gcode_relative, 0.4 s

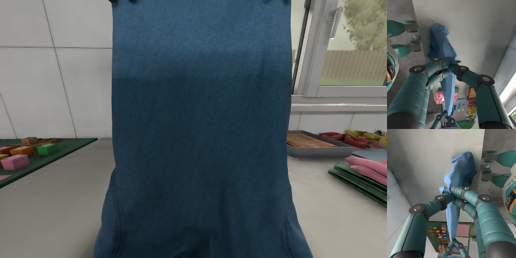R 391 -105 1133, 11 8 -99, -99 1 -11, 0, tips 0 -4 142, 12 7 145, -12 7 145. L 397 90 1133, 11 -8 -99, 99 0 11, 0, tips 0 5 142, 12 -6 146, -12 -5 145. Base. Head 0 15. Camera 195 0 1004, 97 0 -26, 0 -100 0

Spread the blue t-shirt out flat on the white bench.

T1 G91 G1 X32.6 Y0.3 Z-27.6 A0.2 B-1.5 C0.0 S0.0
T2 G91 G1 X32.9 Y0.1 Z-28.6 A0.1 B-1.4 C0.0 S0.0
